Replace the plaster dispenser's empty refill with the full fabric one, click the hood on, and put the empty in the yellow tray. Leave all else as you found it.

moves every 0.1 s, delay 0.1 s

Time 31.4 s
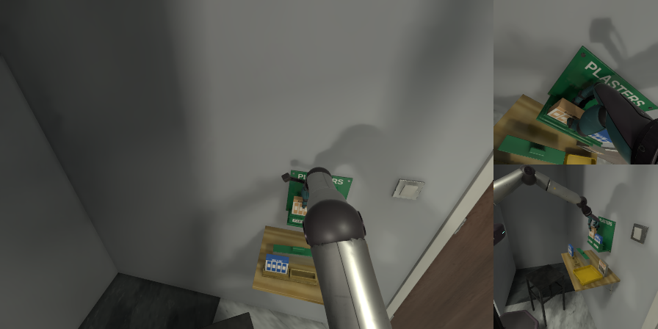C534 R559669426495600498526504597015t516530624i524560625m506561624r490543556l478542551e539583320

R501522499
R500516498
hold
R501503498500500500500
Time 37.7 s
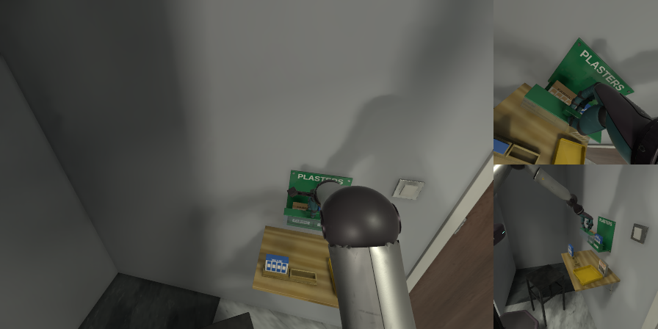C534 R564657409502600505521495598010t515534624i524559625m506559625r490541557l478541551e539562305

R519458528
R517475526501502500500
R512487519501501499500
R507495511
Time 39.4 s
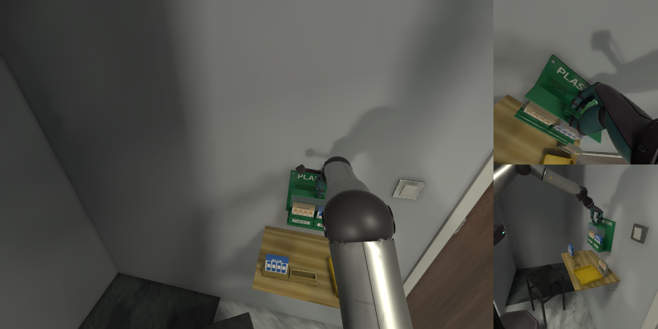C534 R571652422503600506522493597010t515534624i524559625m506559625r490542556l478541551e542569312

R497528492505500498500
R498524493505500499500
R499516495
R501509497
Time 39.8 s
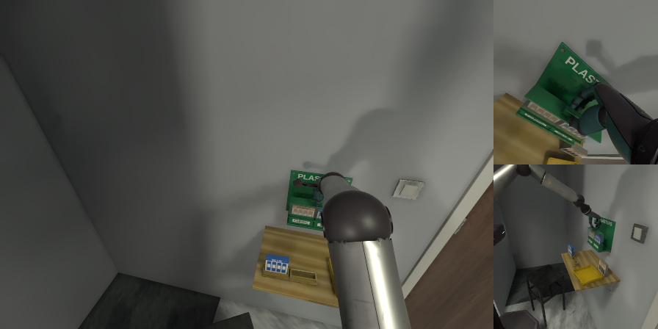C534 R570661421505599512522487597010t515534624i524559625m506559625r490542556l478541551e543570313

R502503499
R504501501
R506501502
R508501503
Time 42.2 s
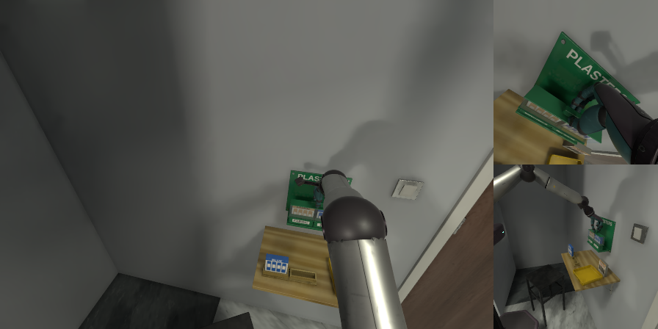C534 R572666425501600504523496597009t515534624i524558625m507558625r490543556l478542551e545578319

R500511498
R500505498
R500500498
R500496498
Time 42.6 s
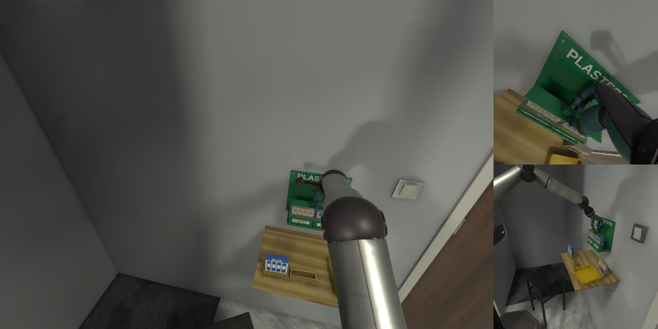C534 R572665424501600503523497597009t515534624i524558625m507558625r490543556l478542551e545577318

R500495498
hold
hold
hold
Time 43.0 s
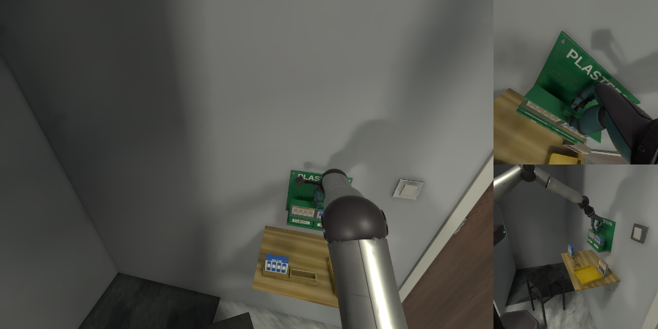C534 R572665423501600502523497597009t515534624i524558625m507558625r490543556l478542551e545577317

Rt501509497i499496498m499495498
R500497499t500499500i500499500m500499500
Rt500498500i500502500m500502500
R501498499t500496500i500504500m500504500
Rt500491500i501511500m500511500r500499502l500499501
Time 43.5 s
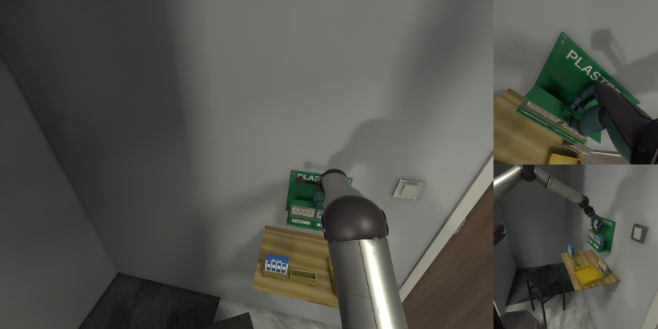C534 R571665423501600503522497597012t515532625i525559626m507559626r490543556l478542551e545576317

Rt500489500i500512500m500512500r500498506l501497503
Rt500493500i499508500m500508500r500499504l501498506
Rr500497504l501498505
Rr500499505l500500502
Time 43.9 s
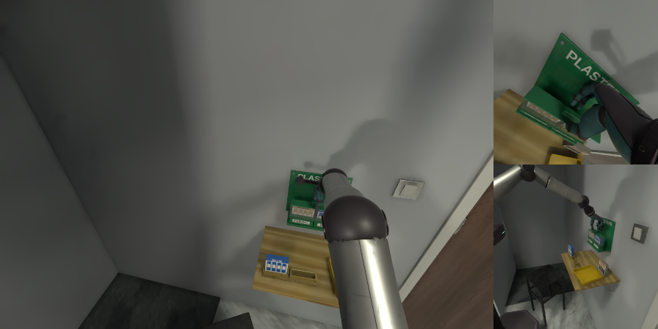C534 R572665424501600503522497597034t515522625i524571625m507571626r490541560l479540555e545577317

R500498498l500500502
R500491498r500501503
R502484498l501499502
R510480496r500500501l500500502
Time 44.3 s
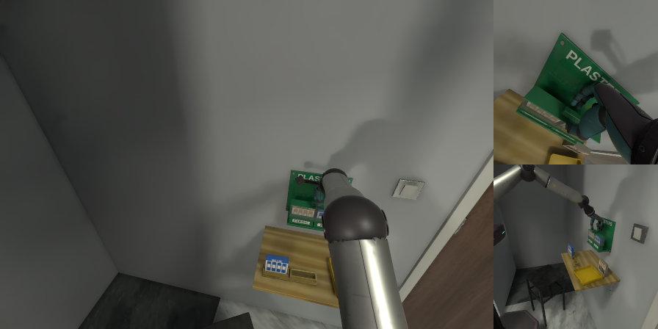C534 R572664423501600503522497597035t515522624i524571625m507571626r490540565l478539557e545576317

R521482492l500500502
R537488487l500500501
R551494483499500501500e530494495
R561499481
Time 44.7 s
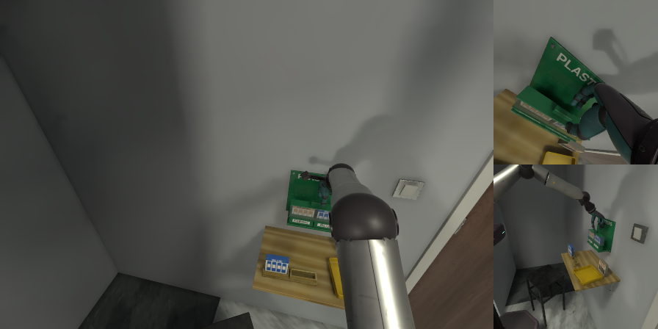C534 R577659422501600503522497597034t515522624i524571625m507571626r490540566l478539560e548573315

R565504480
R562516481
R556529482499501500500
R544545485
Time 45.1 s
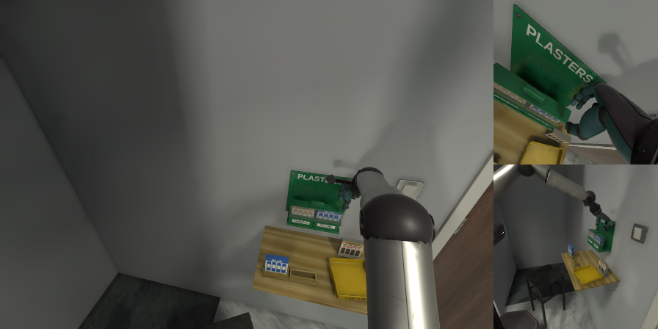C534 R596660416501600502522498597034t515522624i524571625m507571626r490540566l478539560e560573313

R532557489
R522564492
R517566493500501501500
R515564494
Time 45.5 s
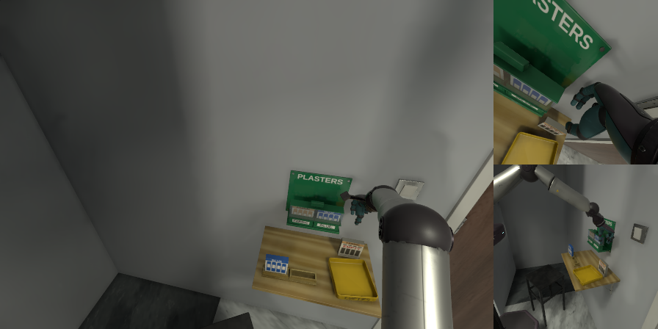C534 R609680412501600501523499597034t515522624i524571625m507571626r490540566l478539560e573584316

R513560495
R509549496500500500500
R505536497
R502520498
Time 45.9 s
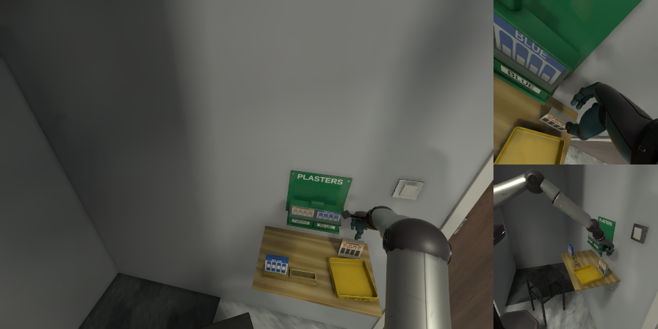C534 R613697411500600500524500597034t515522624i524571625m507571626r490540566l478539560e578594318

R501509498
hold
hold
hold
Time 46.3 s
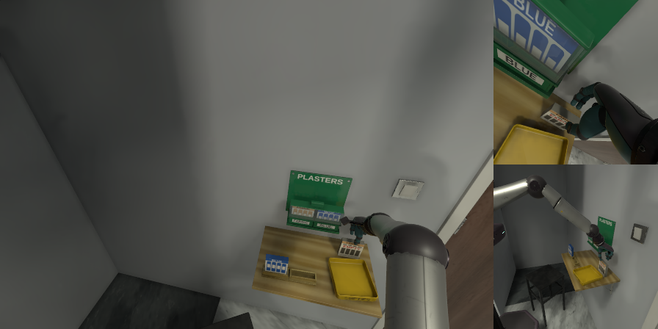C534 R613702411500600500524500597034t515522624i524571625m507571626r490540566l478539560e579597319

hold
hold
R499499499
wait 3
R500506499
R500513499
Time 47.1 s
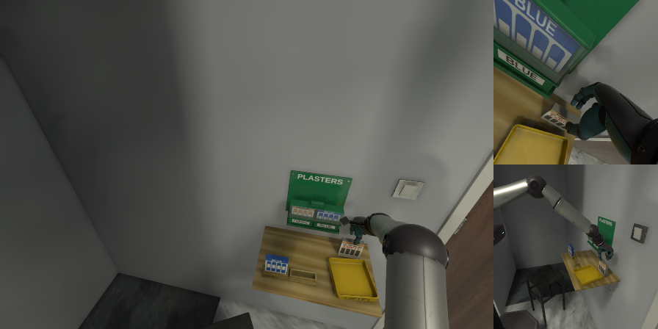C534 R613702411500600500524500597034t515522624i524571625m507571626r490540566l478539560e579597319

R500521500
R500525500500501500500t500506500i500495500m500494500
R500524500
R500521499i500495500m500494500
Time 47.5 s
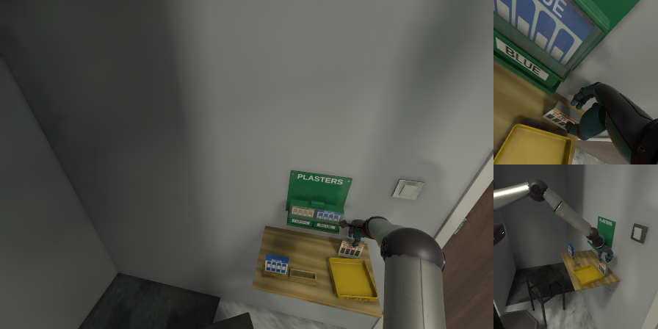C534 R613708411500600500524500597032t515523624i524570625m506570626r490540566l478539560e580602320

R500513499t500505500i500495500m500494500
Rt500504500i500495500m500494500
Rt500504500i500495500m500494500
Rt500499500i500495500m500499500
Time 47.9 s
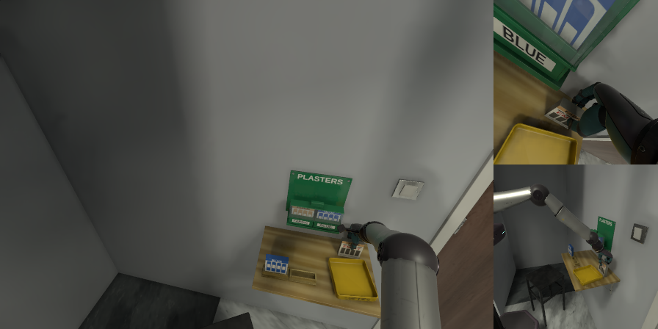C534 R613713411500600500524500597019t515529625i524563626m507562626r490540566l478539560e580606321

Ri500494500m500500499
Rt500506498i500498499m500496498
R500496499t501514497i499497499m499493498r500501498l501501498
R500488499t502519495i499496498m499492497r500500497
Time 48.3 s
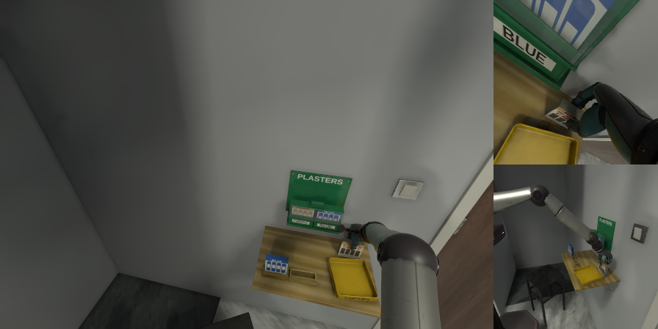C534 R613713411500600500524500597017t515528625i524560626m507560625r490540566l478539559e580606321

R499478497i498494498r500500497l501500497
R499470494500499500500t501516495i499492497m500491496r500500497l500500498
R497467484500496500500r500500497l500500498
R495470469501492500500r500500497l500500498
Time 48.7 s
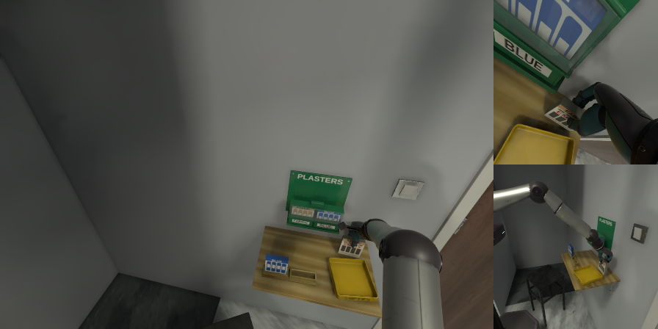C534 R613708411500600500524500597015t515531624i524561626m506560626r490540562l479539556e580602320

R491479456501490500500
R489490448501489500500i498493498r500500497l500501498
R488498452501490500500
R490502462501492500500r500501498l500501498
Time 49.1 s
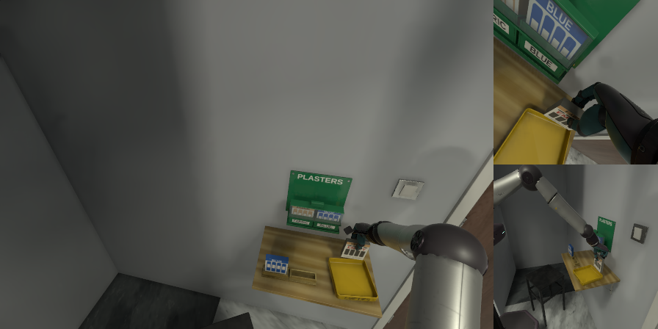C534 R610701397500600501514499599015t515531624i524561626m507560626r490540559l479540554e592586308

R493503475
R496502486
Rr499501499l500501498
hold
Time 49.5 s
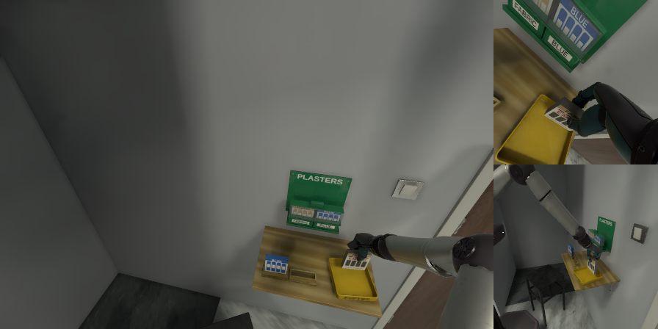C534 R608702390501600502508498600015t515531624i524561626m507560626r491541558l478541552e597585303

hold
Rt501515496r500501499
R500501499
R499507498499499500500
R499514498499498500500
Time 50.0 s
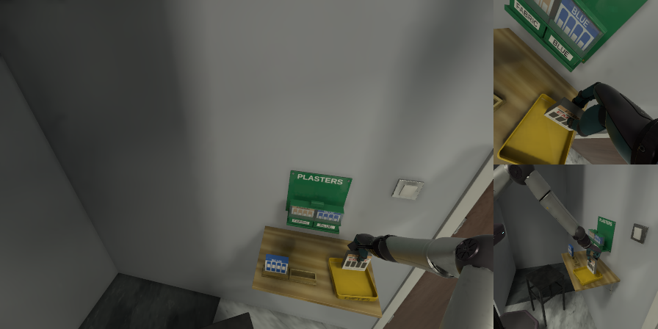C534 R608702389500600502508498600015t515530625i524561626m507560626r490542556l478542551e598585303

R498521498498497500500
R499525499499497499500
R499523499
R499519499
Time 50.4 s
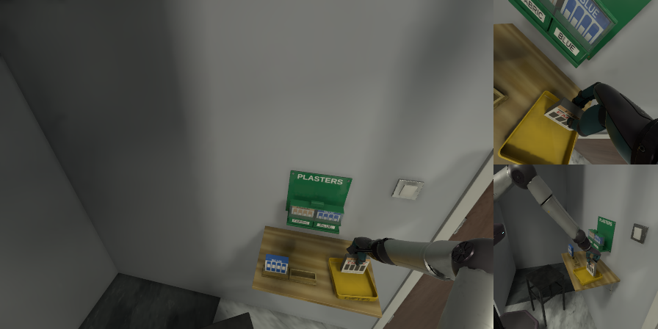C534 R607709389501600500505500600015t515530625i524561626m507560626r490542556l478542551e599591304

R500511499
R500505499
hold
hold
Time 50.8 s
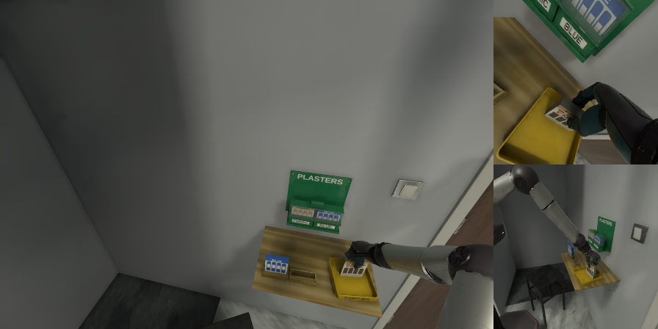C534 R607713389501600500505500600015t515530625i524560626m507560626r490542556l478542551e600593305

R500500499t500511497i499495498m499493497r500501500
R500498498t500504499i500498499m500498499r500501500
Rt500499500i500501500m500501500r500499500
Rt500497500i500503500m500503500r500499500
Rt500495500i500505500m500505500
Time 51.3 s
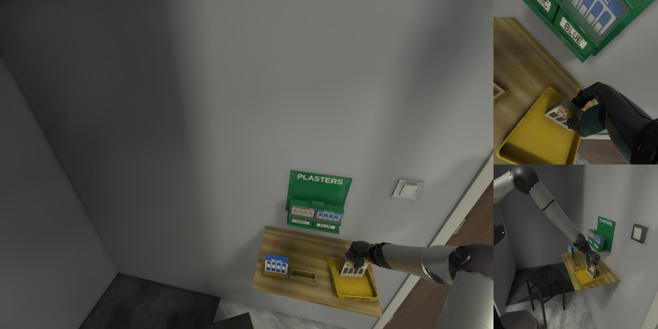C534 R607712389501600500505500600019t515528625i524562626m507562626r490542556l478542551e600593305

Rt500491500i500511500m500512500r500499504l500498504
Rt500494500i500508500m500509500l500499503
Rt500497500r500499507l501498506
R500494499l501499503
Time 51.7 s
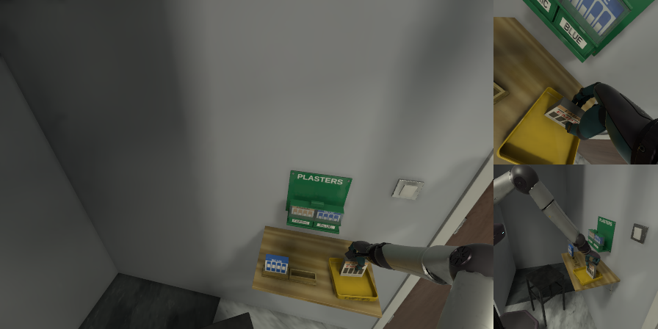C534 R607712389501600500505500600035t515521625i524571625m507572626r490541561l478540554e600593305

R500487499t500501500r500500504l500500502
R499479499t500495500i500505500m500505500r500500502l500500502
R499473497t500495500r500500502
R497469490
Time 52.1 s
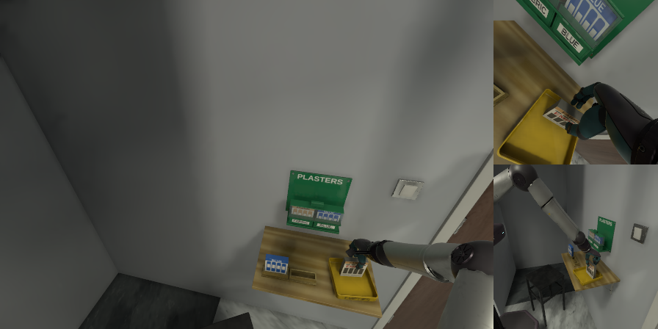C534 R607708389501600500505500600040t515519625i524574625m507575626r490541565l478539557e599590304

R495467478l500500502
R492464465
R490461454
R489459449l501500500
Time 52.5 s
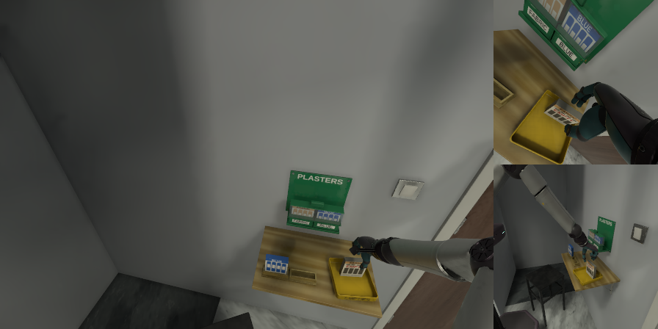C534 R605696380501600501505499600045t515517625i524576625m507577626r490541566l478539560e599576295

R489460449
R490466455
R491473465499499501500
R494482476
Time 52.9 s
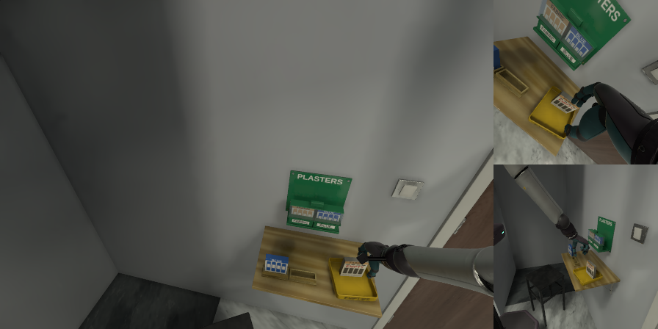C534 R602684366501600501505499600045t515516625i524576625m507577626r490541566l479539559e598564283

hold
R498496494
hold
hold
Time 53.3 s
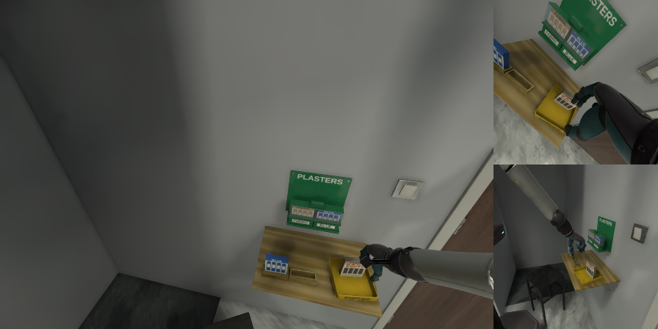C534 R601682362501600500504500600045t515516625i524576625m507577626r490541566l479539559e597561280

hold
hold
hold
hold
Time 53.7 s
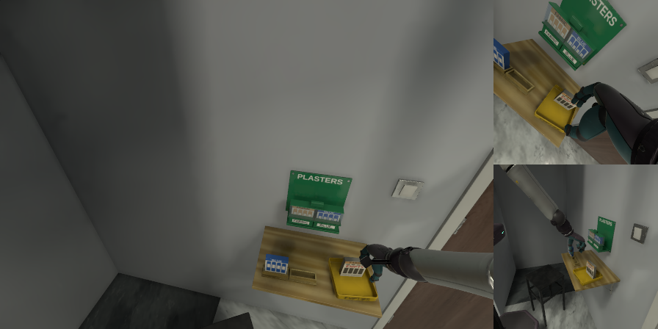C534 R601682362501600500504500600045t515516625i524576625m507577626r490541566l479539559e597561280

hold
hold
hold
hold
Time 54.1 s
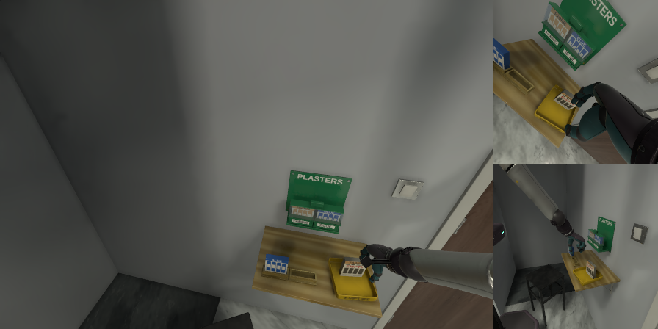C534 R601682362501600500504500600045t515516625i524576625m507577626r490541566l479539559e597561280

done
